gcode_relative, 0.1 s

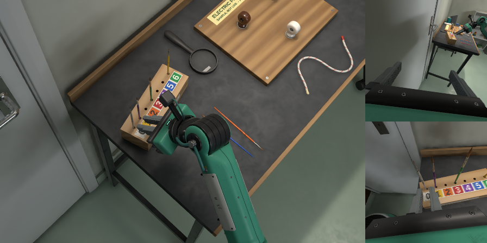R 348 -620 124, 73 14 -67, 20 -98 1, 16. L 471 102 253, 25 -90 -35, -97 -26 -3, 110. Camera 48 -333 1083, 23 -34 -91, -74 -67 6

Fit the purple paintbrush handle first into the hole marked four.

T1 G91 G1 X-4.0 Y-8.6 Z4.8 A0.2 B0.1 C0.0 S15.8
T2 G91 G1 X-0.2 Y0.3 Z0.3
